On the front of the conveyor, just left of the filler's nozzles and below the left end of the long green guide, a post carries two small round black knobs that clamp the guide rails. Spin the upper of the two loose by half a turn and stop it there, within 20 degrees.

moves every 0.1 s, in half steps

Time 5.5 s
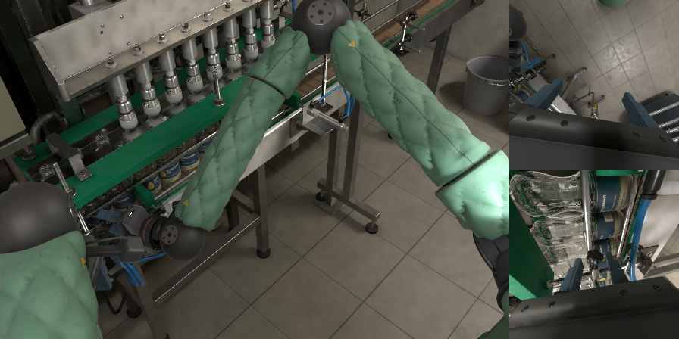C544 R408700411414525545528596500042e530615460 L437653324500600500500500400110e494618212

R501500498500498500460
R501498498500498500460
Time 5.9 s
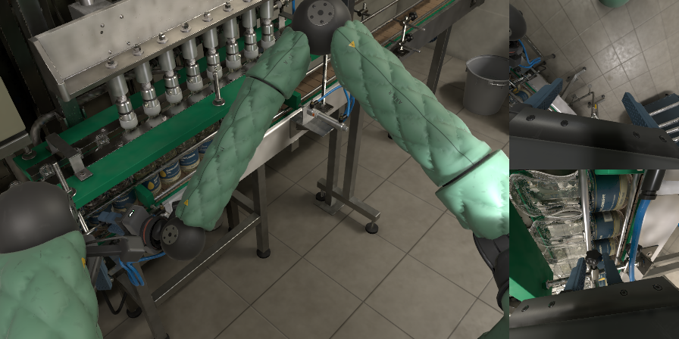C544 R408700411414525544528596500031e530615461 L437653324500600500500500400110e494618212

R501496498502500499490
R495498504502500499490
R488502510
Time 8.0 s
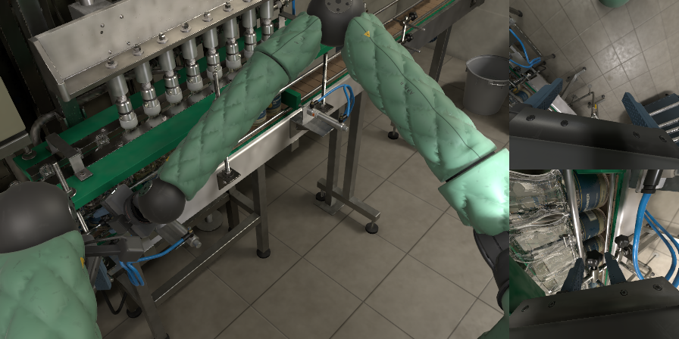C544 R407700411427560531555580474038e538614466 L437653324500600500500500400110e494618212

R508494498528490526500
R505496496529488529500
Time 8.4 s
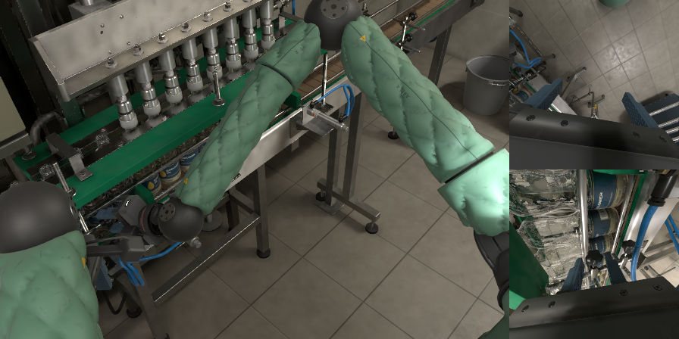C544 R408700411413536535537593498038e536617467 L437653324500600500500500400110e494618212

R503498497525490522500
R504496499516496514462
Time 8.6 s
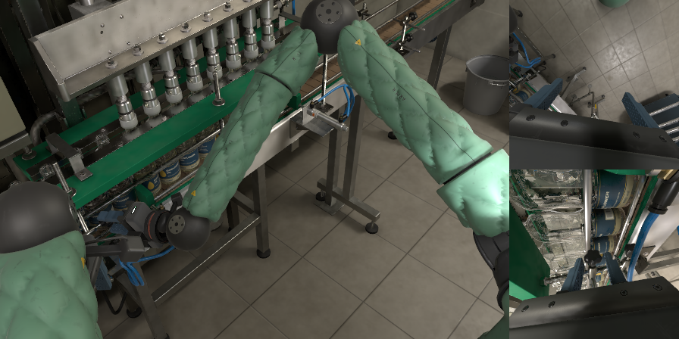C544 R408701411409525534529595508038e535619467 L437653324500600500500500400110e494618212

R504494499508498508500
hold
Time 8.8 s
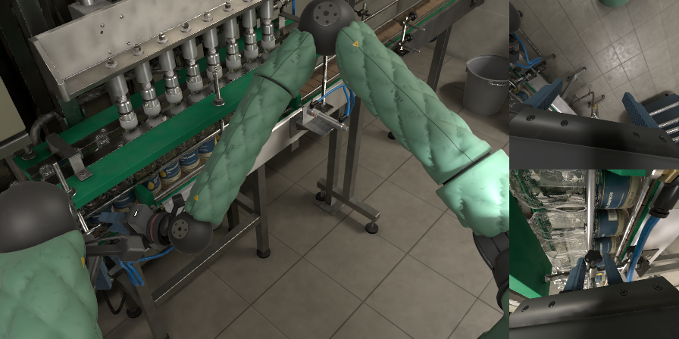C544 R408700411408520534526596512032e534619467 L437653324500600500500500400110e494618212

hold
R501496498
R496498501
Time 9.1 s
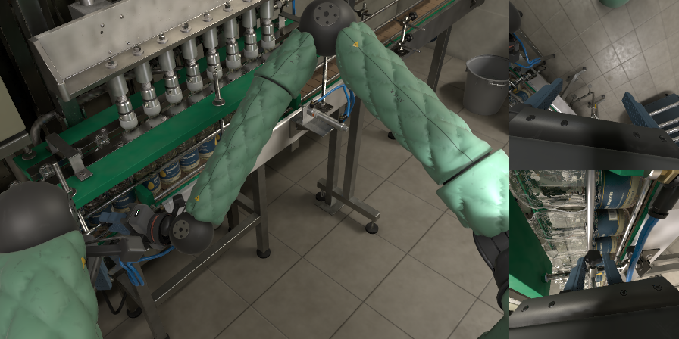C544 R408700411408520534525596512032e534619467 L437653324500600500500500400110e494618212

R489500505
R484500509
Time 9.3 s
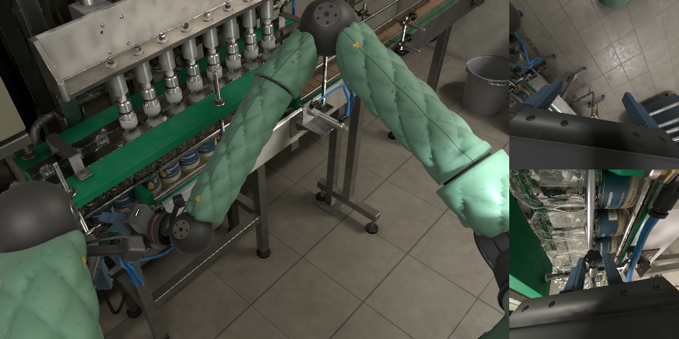C544 R408700411408520534525596512032e534620467 L437652324500600500500500400110e494618212

R480502512
R478504512493502490500
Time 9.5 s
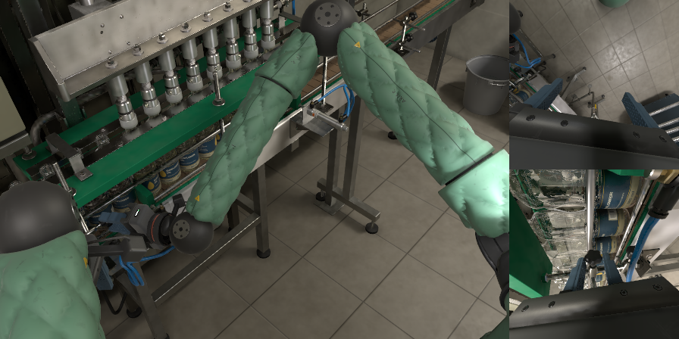C544 R408700411408520534525596512032e534620467 L437652324500600500500500400110e494618212

R478506512479502475500
R480508512465502462500
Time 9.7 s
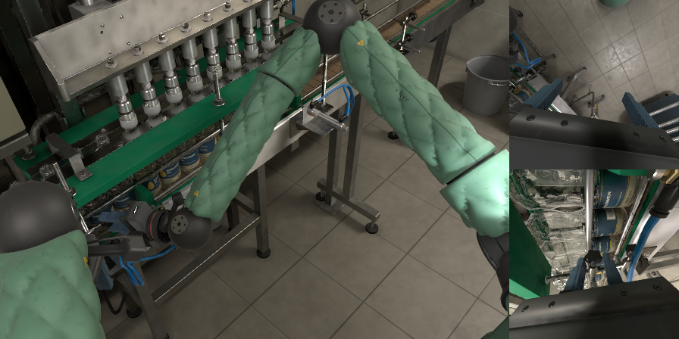C544 R408700411409524533529595508032e536619468 L437652324500600500500500400110e493618213

R480510512464502458500 L499500498
R482512511470504465500
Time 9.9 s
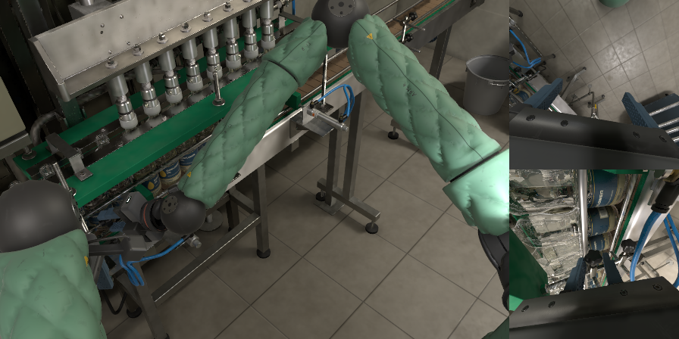C544 R408700411414545526544589493031e539616469 L438652324500600500500500400110e493618213

R482512509479502475500
R487508506490502486500
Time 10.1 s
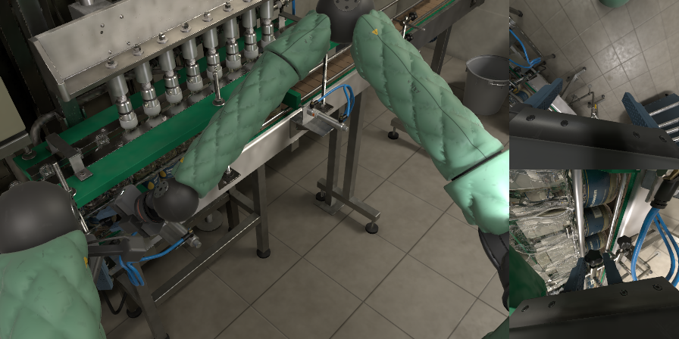C544 R408700411419554522552584485031e541614469 L437653324500600500500500400110e493619213

R495502504496502493500
R498500501
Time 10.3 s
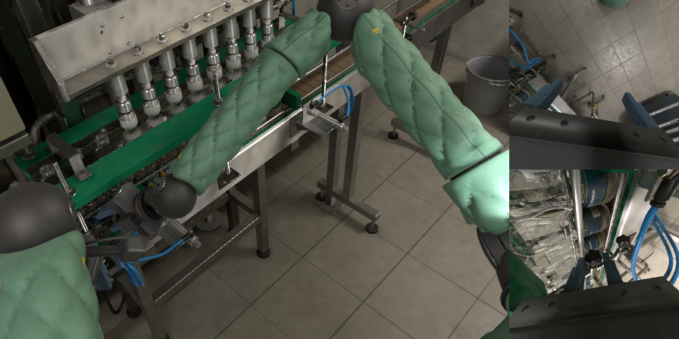C544 R408700411420556522553583484031e542613469 L437653324500600500500500400110e493619213

R498498501 L505494496
hold
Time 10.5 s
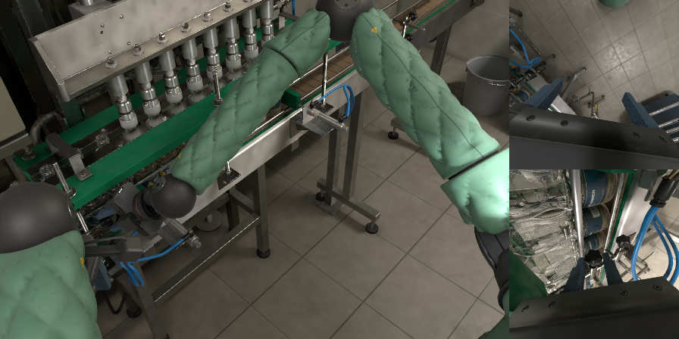C544 R408700411420556522553583484031e542613469 L436653324500600500500500400110e493618213

hold
R498498501499502498510
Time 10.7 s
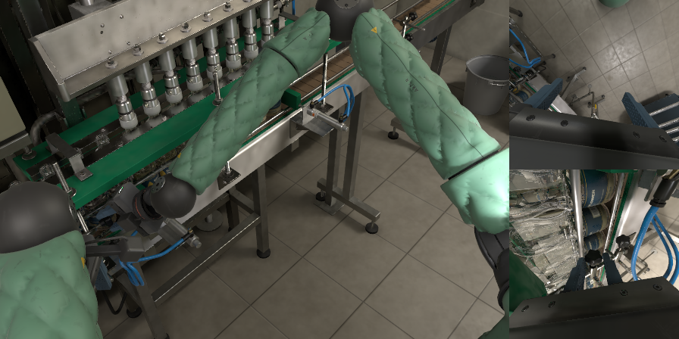C544 R408700411420556522553583483031e542613469 L437653324500600500500500400110e494618212

R500498500499502498507e483506492
R500498500502502499500e481508493
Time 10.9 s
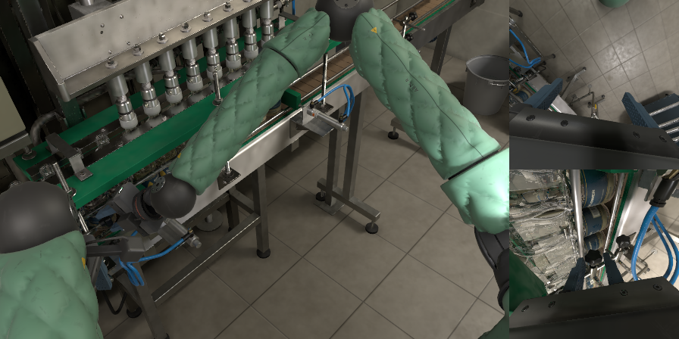C544 R408700411420556522553583483042e542613469 L437653324500600500500500400110e494618212

R496500501506512513500
R494500502510522530500
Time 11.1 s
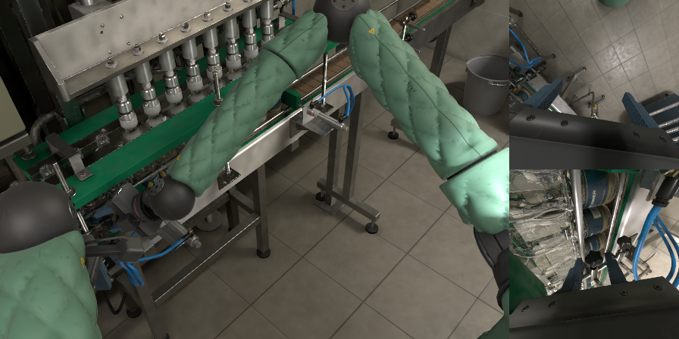C544 R407700412420555523552584484038e541614468 L437653324500600500500500400110e494618212

R493500504512526542500
R493498504510522545500 L503498497
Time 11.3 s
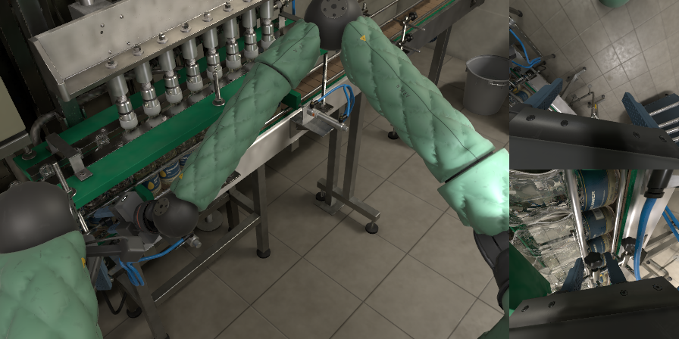C544 R406701412415539535535592483038e536618467 L437653324500600500500500400110e494618212

R495498504508516535500
R499496502504510524462
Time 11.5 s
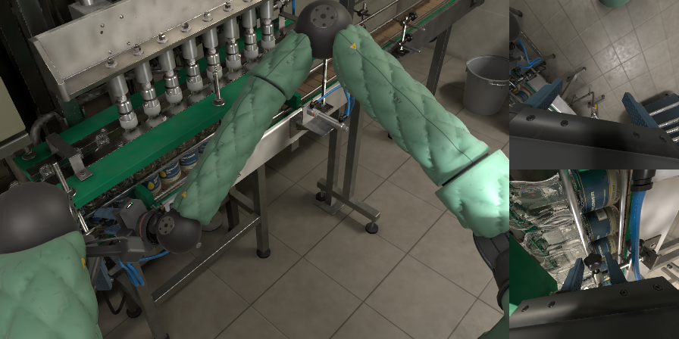C544 R405701413413529540524596484038e532621466 L437653324500600500500500400110e494618212

R500494500
R502496499501502504500
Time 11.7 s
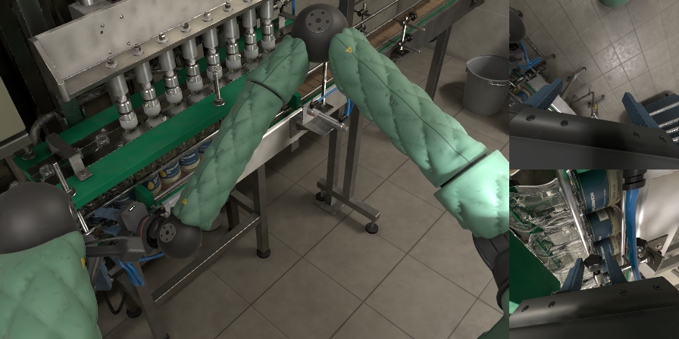C544 R405701413413522543517597484030e531622465 L437653324500600500500500400110e494618212

L504496499
R503496497498500499500
